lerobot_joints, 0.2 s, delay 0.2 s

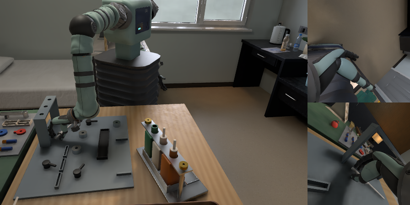R joints 42 91 -121 81 -105 72 -32, 15 -674 905, -24 -11 -96, -95 -18 26, 20, tips 13 23 104, 20 55 105, 5 55 105. L joints -48 27 -19 103 98 -8 71, 145 239 812, 82 -57 -10, -7 -27 96, 81, tips 13 10 103, 18 -89 104, 3 -90 105. Torso joints 395. Base. Camera 641 -1196 1469, -33 82 -47, 92 40 4
{"right_j1.pos": 42.1, "right_j2.pos": 90.8, "right_j3.pos": -120.9, "right_j4.pos": 80.6, "right_j5.pos": -104.6, "right_j6.pos": 71.5, "right_j7.pos": -31.8, "right_grip.pos": 25, "right_thumb_x.pos": 12.7, "right_thumb_y.pos": 22.7, "right_thumb_z.pos": 104.3, "right_index_x.pos": 19.7, "right_index_y.pos": 55.2, "right_index_z.pos": 105.4, "right_middle_x.pos": 5.4, "right_middle_y.pos": 55.2, "right_middle_z.pos": 104.8, "left_j1.pos": -47.8, "left_j2.pos": 27.2, "left_j3.pos": -19.3, "left_j4.pos": 103.4, "left_j5.pos": 97.7, "left_j6.pos": -8.4, "left_j7.pos": 71.2, "left_grip.pos": 100, "left_thumb_x.pos": 12.7, "left_thumb_y.pos": 10.3, "left_thumb_z.pos": 103.3, "left_index_x.pos": 17.8, "left_index_y.pos": -89.0, "left_index_z.pos": 104.3, "left_middle_x.pos": 3.5, "left_middle_y.pos": -89.5, "left_middle_z.pos": 105.2, "t1.pos": 395.0, "forward.pos": 0.0, "left.pos": 0.0, "turn_left.pos": 0.0}

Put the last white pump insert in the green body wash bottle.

{"right_j1.pos": 42.0, "right_j2.pos": 90.8, "right_j3.pos": -120.9, "right_j4.pos": 80.4, "right_j5.pos": -104.5, "right_j6.pos": 71.4, "right_j7.pos": -31.8, "right_grip.pos": 13, "right_thumb_x.pos": 12.7, "right_thumb_y.pos": 27.8, "right_thumb_z.pos": 104.3, "right_index_x.pos": 19.7, "right_index_y.pos": 50.2, "right_index_z.pos": 105.4, "right_middle_x.pos": 5.4, "right_middle_y.pos": 51.2, "right_middle_z.pos": 104.8, "left_j1.pos": -47.7, "left_j2.pos": 27.2, "left_j3.pos": -19.3, "left_j4.pos": 103.4, "left_j5.pos": 97.7, "left_j6.pos": -8.4, "left_j7.pos": 71.2, "left_grip.pos": 100, "left_thumb_x.pos": 12.7, "left_thumb_y.pos": 10.3, "left_thumb_z.pos": 103.3, "left_index_x.pos": 17.8, "left_index_y.pos": -89.0, "left_index_z.pos": 104.3, "left_middle_x.pos": 3.5, "left_middle_y.pos": -89.5, "left_middle_z.pos": 105.2, "t1.pos": 395.1, "forward.pos": -0.1, "left.pos": 0.0, "turn_left.pos": 0.0}
